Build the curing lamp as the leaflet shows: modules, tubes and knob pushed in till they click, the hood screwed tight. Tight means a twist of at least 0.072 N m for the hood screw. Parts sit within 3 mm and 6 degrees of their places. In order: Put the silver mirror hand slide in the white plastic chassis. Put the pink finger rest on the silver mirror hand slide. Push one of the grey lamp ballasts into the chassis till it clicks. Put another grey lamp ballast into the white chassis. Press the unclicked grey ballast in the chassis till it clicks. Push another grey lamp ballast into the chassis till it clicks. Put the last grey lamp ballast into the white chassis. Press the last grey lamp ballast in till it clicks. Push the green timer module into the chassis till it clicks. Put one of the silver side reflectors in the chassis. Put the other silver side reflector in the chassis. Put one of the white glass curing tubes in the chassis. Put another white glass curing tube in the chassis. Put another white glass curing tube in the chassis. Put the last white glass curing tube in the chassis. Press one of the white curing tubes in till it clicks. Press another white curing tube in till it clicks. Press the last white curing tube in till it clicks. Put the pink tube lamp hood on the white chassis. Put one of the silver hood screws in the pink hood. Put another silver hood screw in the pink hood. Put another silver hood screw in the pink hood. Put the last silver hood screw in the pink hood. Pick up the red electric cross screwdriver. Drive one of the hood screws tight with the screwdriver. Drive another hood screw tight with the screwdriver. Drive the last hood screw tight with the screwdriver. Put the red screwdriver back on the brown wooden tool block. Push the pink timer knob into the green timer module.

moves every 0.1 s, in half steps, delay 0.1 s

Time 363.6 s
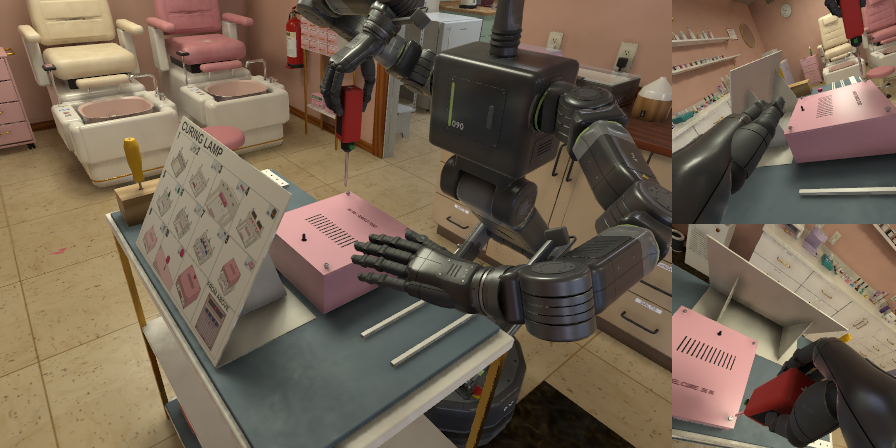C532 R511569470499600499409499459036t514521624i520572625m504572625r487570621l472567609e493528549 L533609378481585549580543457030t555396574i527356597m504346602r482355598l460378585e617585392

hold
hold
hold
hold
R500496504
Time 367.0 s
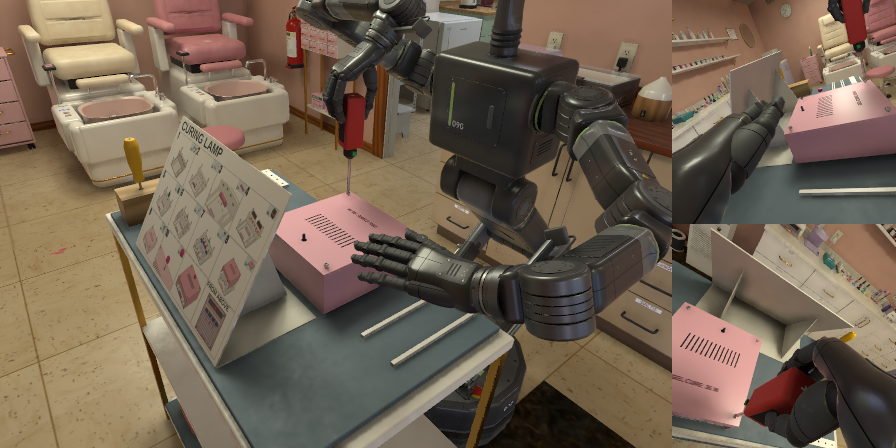C532 R511573470499600498409499458036t515521624i520572625m504572625r488570621l472567609e492530549 L533608378481585549580542457030t555396574i527356597m504346602r482355598l460378585e617585392

hold
hold
R502510504
hold
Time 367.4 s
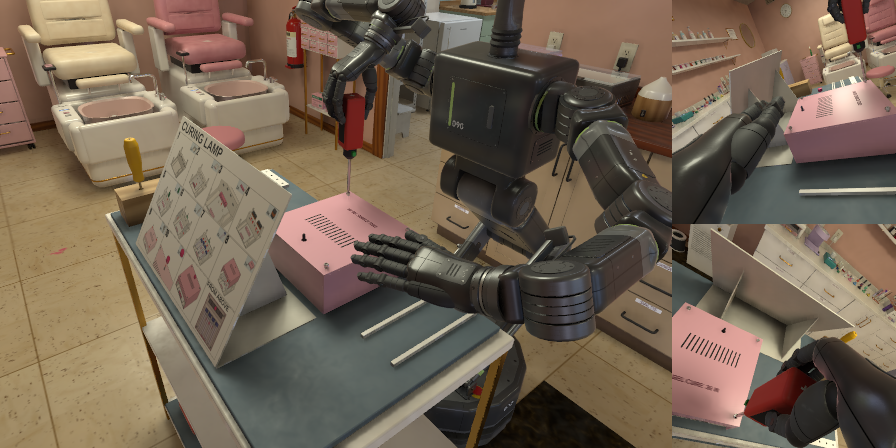C532 R511573470500600498409499458036t515521624i521572625m504572625r488570622l472567609e492530549 L533609378481585549580542457030t555396574i527356597m504346602r482355598l460378585e617585392

R502510504
hold
R502512504
hold
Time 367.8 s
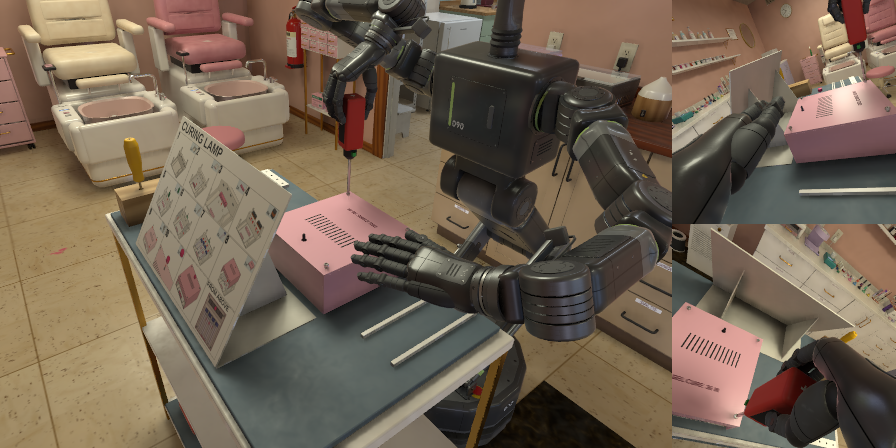C532 R511573470500600498409499458036t515521624i521572625m504572625r488570622l472567609e492530549 L533609378481585549580542457030t555396574i527356597m504346602r482355598l460378585e617585392

R502510504
hold
R500510504
hold
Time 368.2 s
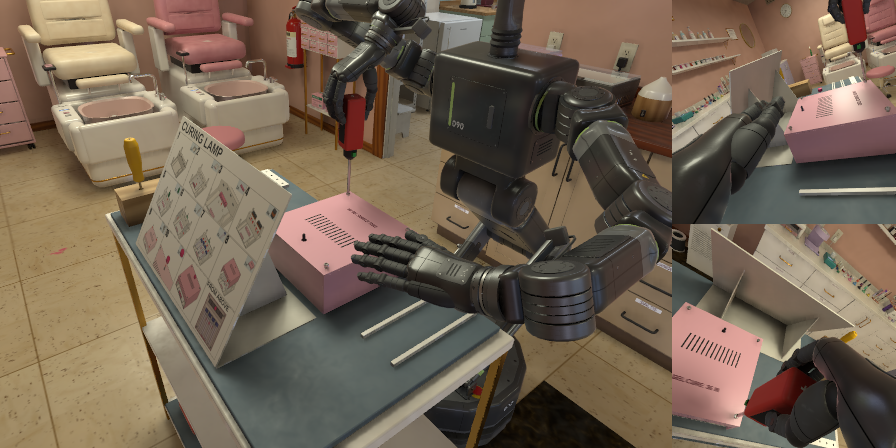C532 R511573470500600498409499458036t515521624i521572625m504572625r488570622l472567609e492530549 L533609378481585549580542457030t555396574i527356597m504346602r482355598l460378585e617585392

R502512504
hold
R502510504
hold
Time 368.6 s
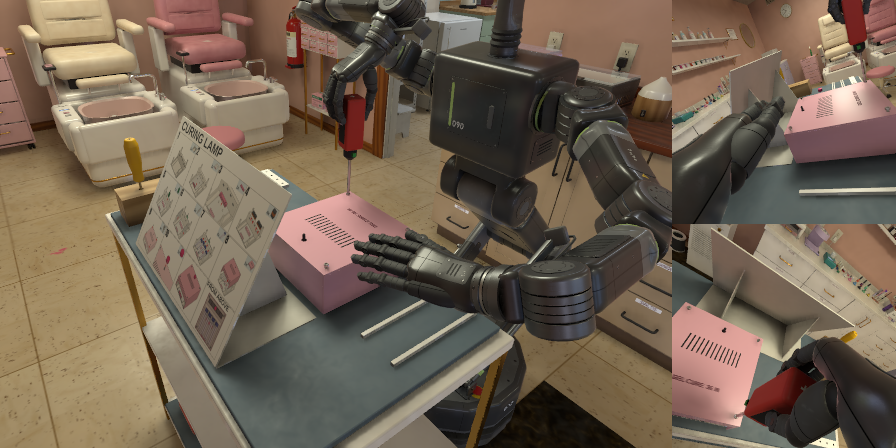C532 R511573470500600498409499458036t515521624i521572625m504572625r488570622l472567609e492530549 L533608378481585549580542457030t555396574i527356597m504346602r482355598l460378585e617585392

hold
R500512504
Rt504540484
hold
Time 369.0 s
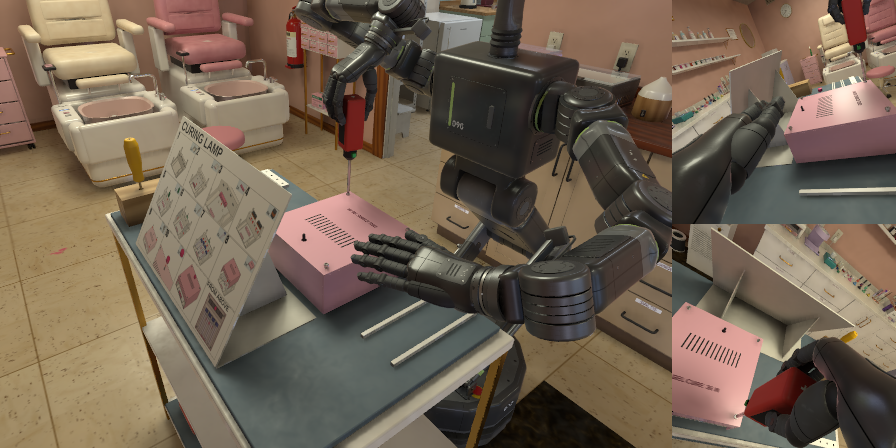C532 R511573470500600498409499458036t515521624i521572625m504572625r488570622l472567609e492530549 L533608378481585549580542457030t555396574i527356597m504346602r482355598l460378585e617585392

hold
R502510504
hold
hold
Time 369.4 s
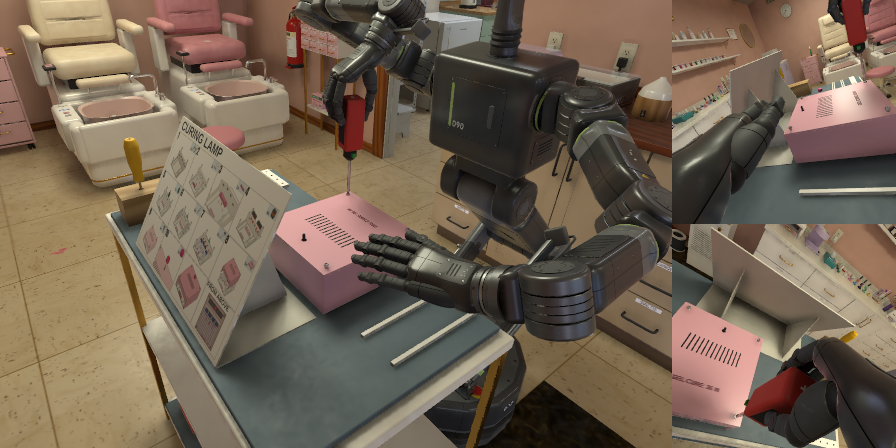C532 R511573470500600498409499458036t515521624i521572626m504572625r488570622l472567609e492530549 L533609378481585549580542457030t555396574i527356597m504346602r482355598l460378585e617585392

R502512504
hold
hold
hold
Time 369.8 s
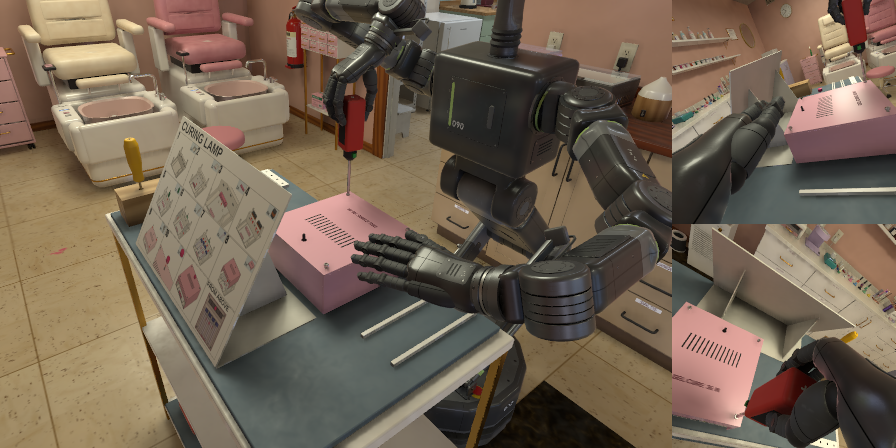C532 R511573470500600498409499458036t513521624i522571625m504572625r488571622l472567609e492530549 L533608378481585549580542457030t555396574i527356597m504346602r482355598l460378585e617585392

R499510506
Rt509541484i499479493r500492498
hold
R501512506t516542484i498482494m499486496r500491497
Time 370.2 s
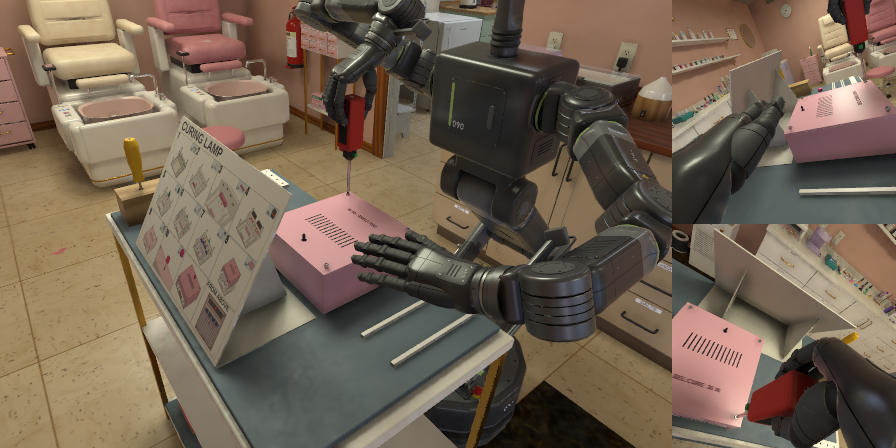C532 R511574470500600498410499457035t504521623i523568625m505574625r488573622l472567609e492531549 L533609378481585549580542457030t555396574i527356597m504346602r482355598l460378585e617585392

Rt520542484m499484495
Rt525542484m498483495
hold
Rt527543483r501493498
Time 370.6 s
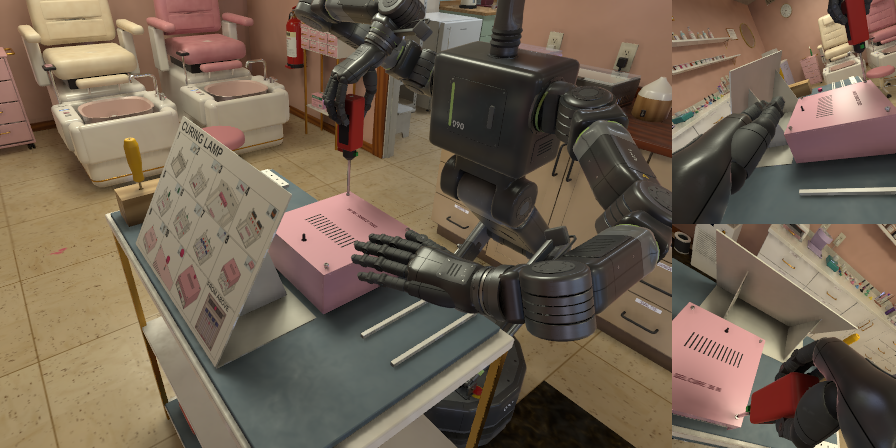C532 R511574470500600498410499456034t502521622i522567625m506574625r487571621l472567609e492531550 L533608378481585549580542457030t555396574i527356597m504346602r482355598l460378585e617585392

R499512506
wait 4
R499510506
hold
hold
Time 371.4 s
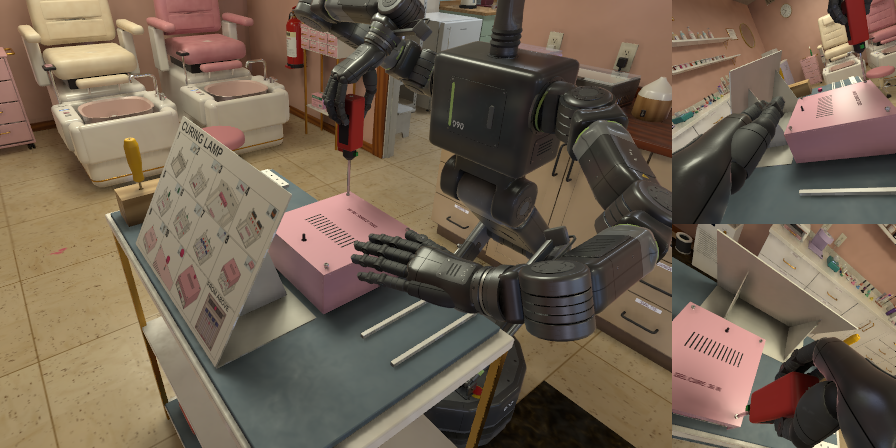C532 R511574470500600498410499456035t503521623i522567625m506574625r487571621l472567609e491531550 L533609378481585549580542457030t555396574i527356597m504346602r482355598l460378585e617585392

hold
R500506504
R500502504
R500498504
R500494504500504500500
R499492506500492500500
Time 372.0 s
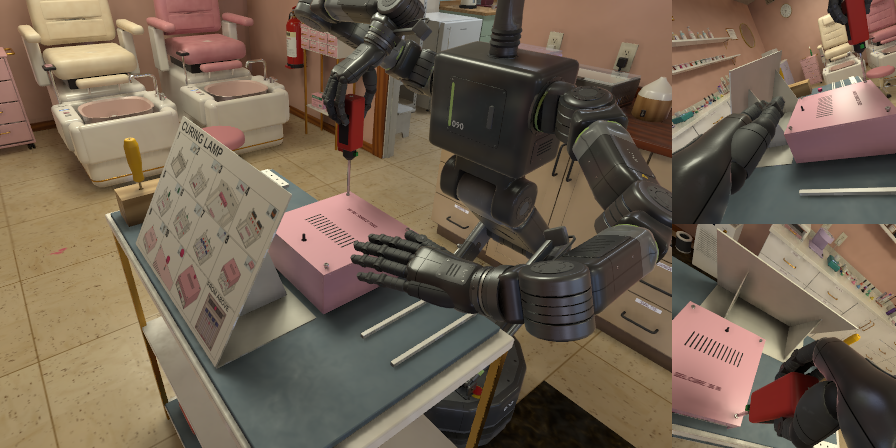C532 R511573470500600498410500456035t503521623i522567625m506574625r487571621l472567609e491531550 L533609378481585549580542457030t555396574i527356597m504346602r482355598l460378585e617585392

R499490506500476500500
R501490506500466500500t525544482i497481494m498483495r500494499
R502488504500462500500
R502488504500462500500
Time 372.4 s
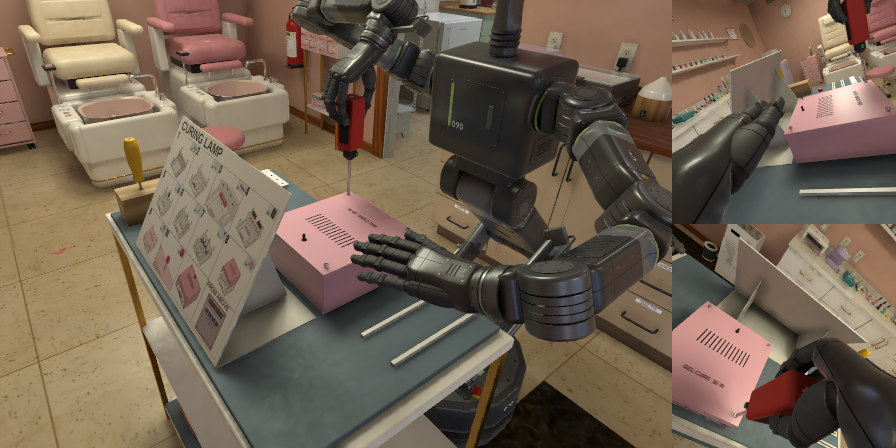C532 R511573471501600499419500441036t511521624i522570625m505573626r487568621l472567609e489534554 L533608378481585549580542457030t555396574i527356597m504346602r482355598l460378585e617585392

R502488504500462500500t517543481i499477492m499485495r501496499
R501490506500460500500e490520527
R501490506500460502500t511541482i499474492m500486495r501497499e490520527
R501490506498462502500t507539483i499472491r501498500e492520523
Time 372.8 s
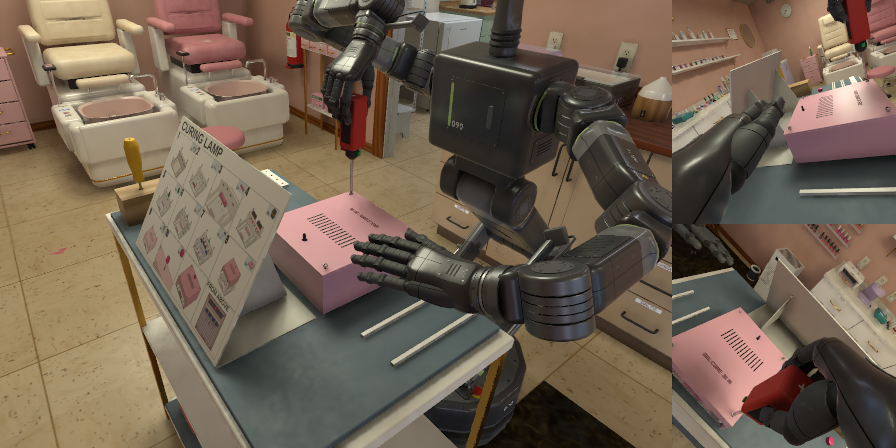C532 R512572471502600499444500417034t525523624i520574626m502571625r487564620l472567609e486540561 L533608378481585549580542457030t555396574i527356597m504346602r482355598l460378585e617585392

R501488506498466500500t502538484i500472491m501489496e492520519
R501482506500476498500e495512510
R502480504500486498500t495537484r501501501e499500506
R502490504t492536485r500502501
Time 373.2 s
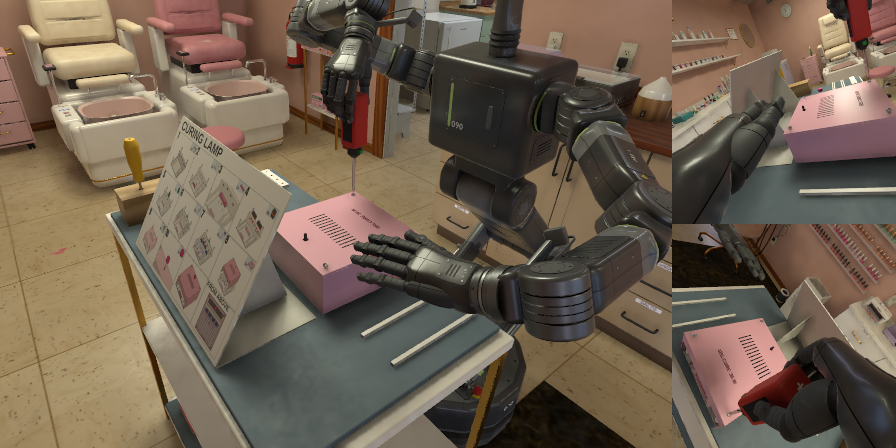C532 R511571472501600499463499407031t532525623i518574626m502568625r487562620l472567609e485543564 L533608378481585549580542457030t555396574i527356597m504346602r482355598l460378585e617585392

R500496502t490536485r500502500
R500498502500500500500
Rt490537485r501498499
hold
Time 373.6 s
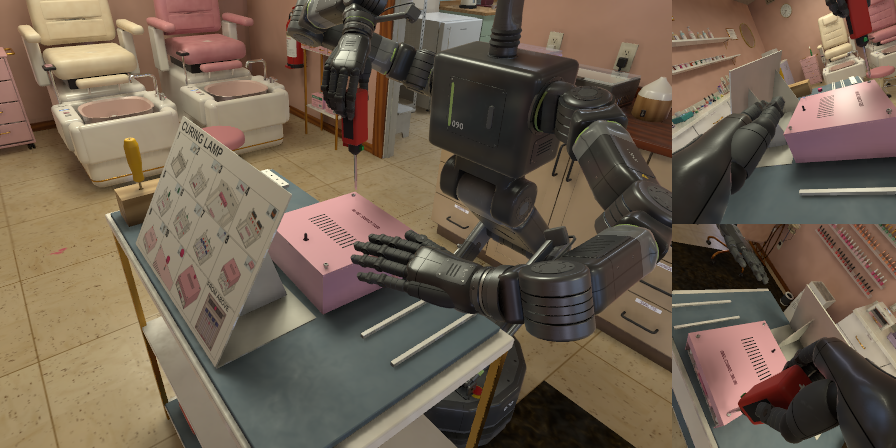C532 R512570472502600499465500406033t528524624i518574626m502570625r487565621l472567609e485542564 L533609378481585549580542457030t555396574i527356597m504346602r482355598l460378585e617585392

Rt491537484i502472491m502490496r501496499
Rt491538484m502489496
R506490497500504500500
R516482481500512500500t493539484i501474492
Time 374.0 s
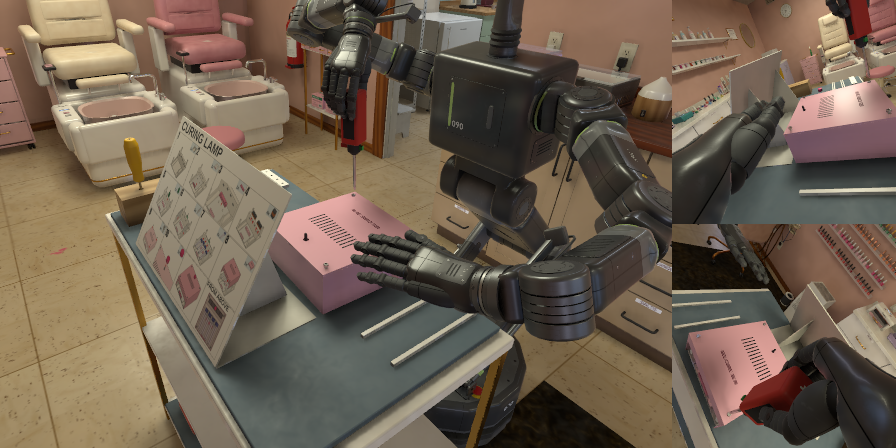C532 R512570472502600499465500406035t520522624i520573625m503571625r488567622l472567609e485542563 L533608378481585549580542457030t555396574i527356597m504346602r482355598l460378585e617585392

R532480459500524500500
R547490438500536500500
R559496423500544502500t498541484i499477493
R561498419500546502500
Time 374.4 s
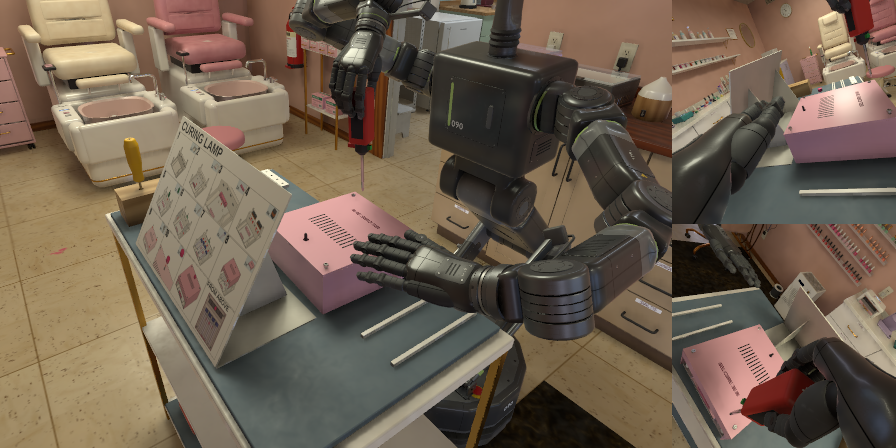C532 R517568464502600499451500413036t515521624i521571625m503572625r488569622l472567609e488536553 L533608378481585549580542457030t555396574i527356597m504346602r482355598l460378585e617585392

R561498421500546500500e566454385
R559498423498546500500e576460390
R556498428498544502500e581470396
R552500432498540502500e582482403
